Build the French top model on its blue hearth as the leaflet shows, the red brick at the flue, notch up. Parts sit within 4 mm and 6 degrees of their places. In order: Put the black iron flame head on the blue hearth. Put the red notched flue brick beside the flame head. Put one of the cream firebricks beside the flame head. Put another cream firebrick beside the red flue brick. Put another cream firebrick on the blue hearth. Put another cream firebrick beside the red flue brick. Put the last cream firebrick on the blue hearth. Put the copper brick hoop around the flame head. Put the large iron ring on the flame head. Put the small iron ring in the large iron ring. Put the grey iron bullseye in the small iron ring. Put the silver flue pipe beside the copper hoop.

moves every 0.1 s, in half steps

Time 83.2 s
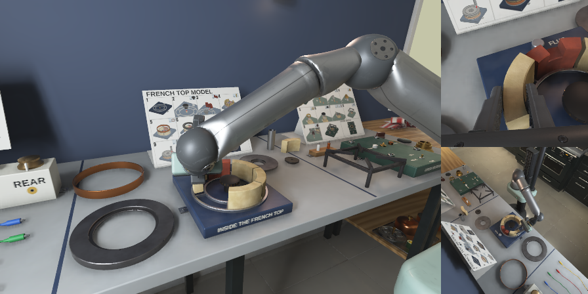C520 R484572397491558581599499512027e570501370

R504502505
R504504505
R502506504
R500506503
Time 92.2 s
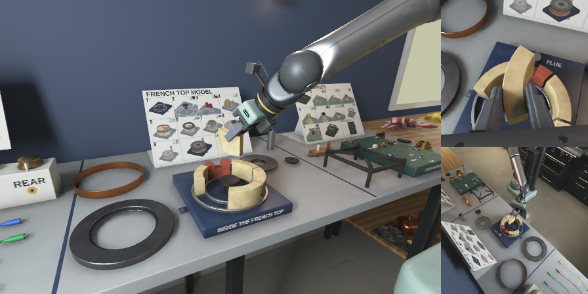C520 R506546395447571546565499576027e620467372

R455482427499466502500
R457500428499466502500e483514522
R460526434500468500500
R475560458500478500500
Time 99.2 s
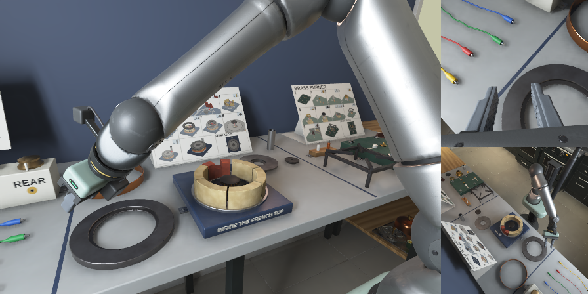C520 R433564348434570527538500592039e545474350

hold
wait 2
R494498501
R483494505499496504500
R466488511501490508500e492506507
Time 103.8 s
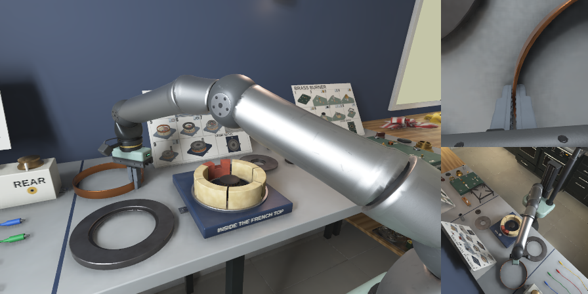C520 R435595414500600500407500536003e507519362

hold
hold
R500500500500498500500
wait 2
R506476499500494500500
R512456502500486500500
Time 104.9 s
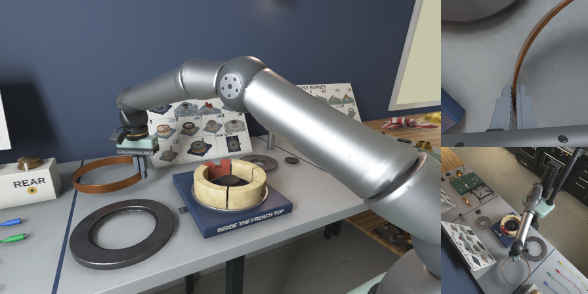C520 R440586414502600500401502515004e512510362

R532474505502466501500
R532474502500464500500
R533476503499466502500
R532476505500466503500
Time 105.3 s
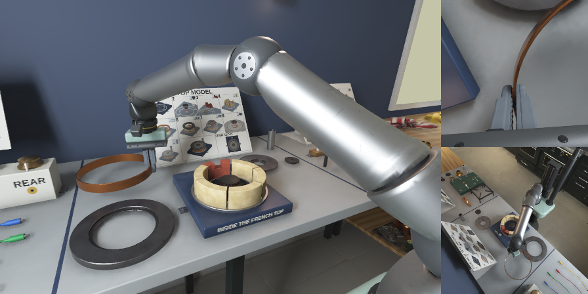C520 R448581415503600501401503486004e517502362

R530474504500466503500
R533474503499466502500
R533476503499464502500
R533476503499464502500
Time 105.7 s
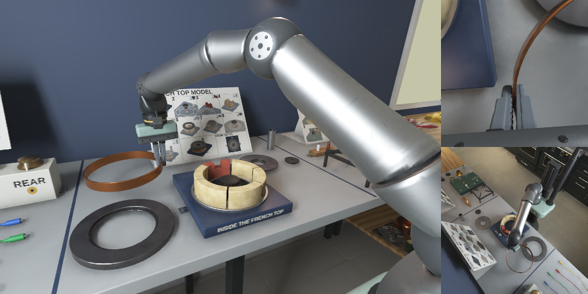C520 R455576416504600502409504460004e524495361

R532476502499466502500
R530474504499466502500
R532474505499466502500
R533476503499466502500
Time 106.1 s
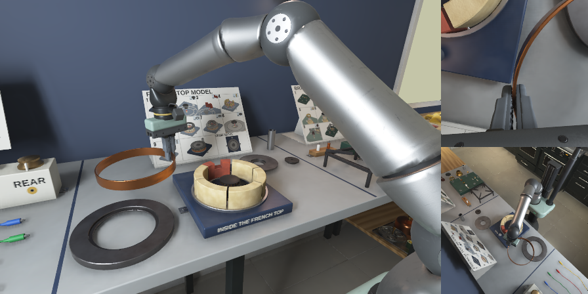C520 R464571417504600503426505433004e530489361

R533476503499466502500
R532474502499466502500
R533476503499466502500
R532476502499466502500
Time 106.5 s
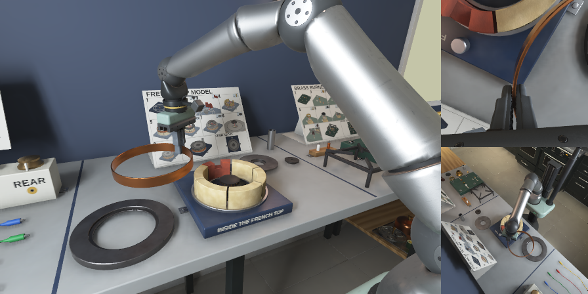C520 R470567418503600505444506417004e537484360

R533476503497464500500
R533476503497464500500
R532476505499466502500
R532476502499466502500
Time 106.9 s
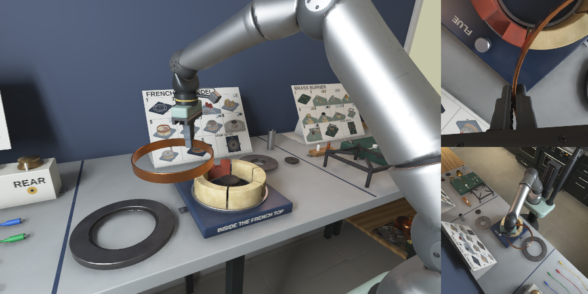C520 R478562419502600507470507405004e544479358

R532474502497466500500
R532476502497466500500
R532476502497466500500
R533476503497466500500
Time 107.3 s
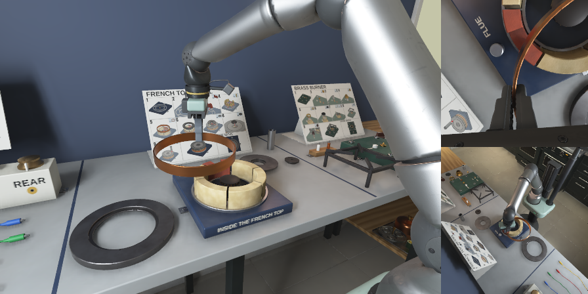C520 R485557420500600508498508400004e551475357

R533476503498466499500
R532478502500466500500
R533482500499464502500
R533494500496466499500
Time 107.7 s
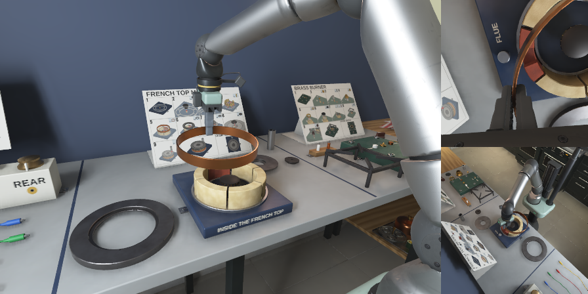C520 R493552420497600509529509405004e558472354

R523530503496476499500
R514564501496486499500
R508562499
R502540497
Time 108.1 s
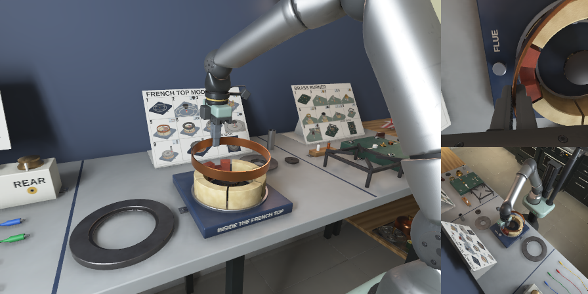C520 R496563421496600508541509409004e559473357

R500516497497500498500
hold
hold
R501498498
hold
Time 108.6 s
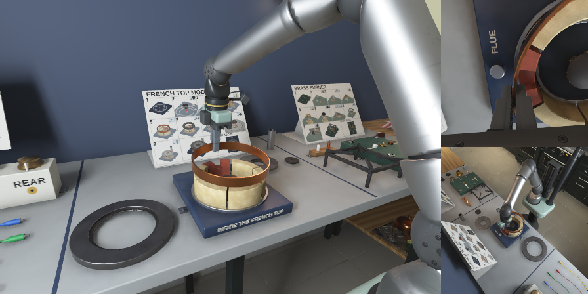C520 R496565421496600508541508409004e559474357

hold
R503498500
hold
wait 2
R501498498
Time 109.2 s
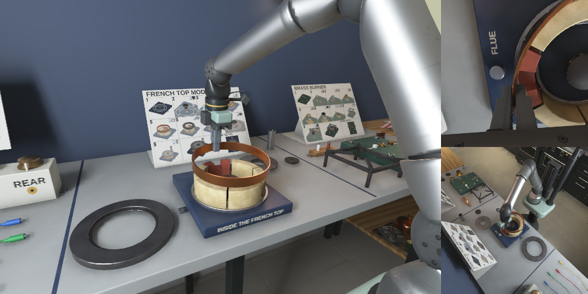C520 R497565421496600508541508409004e559474358

R501502498
R500506497
R498508499498500499500
R500508500500500497500
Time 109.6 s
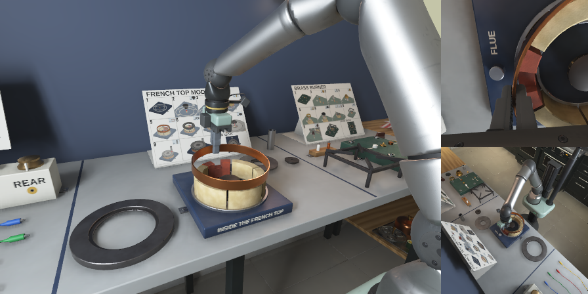C520 R496567421496600508541509409004e558474358

R501508498
R501508498
R501508498
R501510498
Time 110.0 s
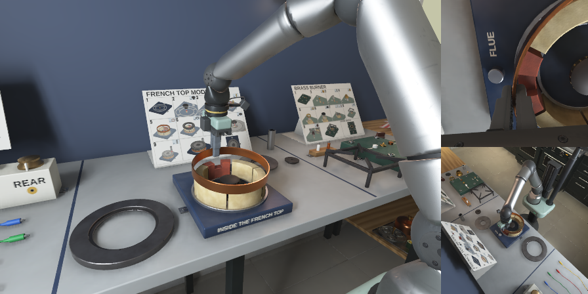C520 R496570421497600509541509409004e558474358

R500508500
R500508500
R500508500
R501508498
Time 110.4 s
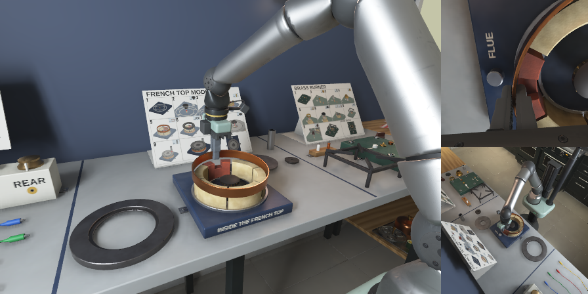C520 R496572421497600509541509409004e557475359

R501508498
R500508500
R498508499
R500508497
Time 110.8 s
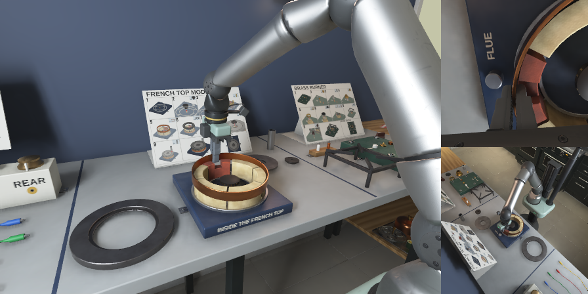C520 R496575421497600509541509409004e557476360

R501508498
R501508498
R501508498
R501508498
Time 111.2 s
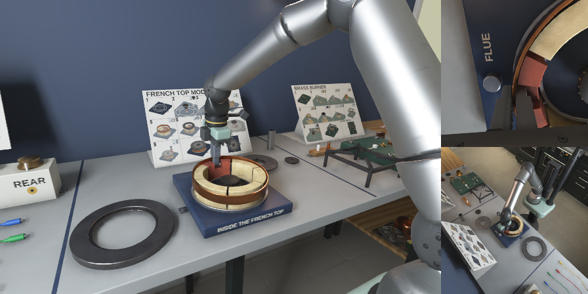C520 R496577421497600509541509409004e556477361

hold
hold
R501502498500500500510
hold
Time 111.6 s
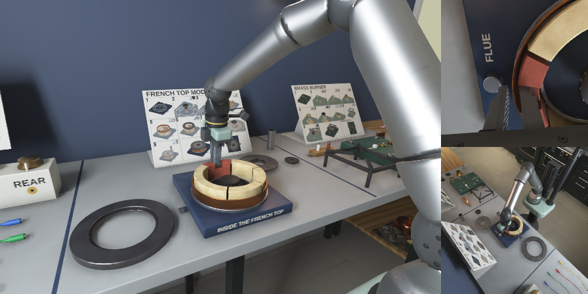C520 R496577421496599510541510409013e556476361

hold
hold
hold
R500472497
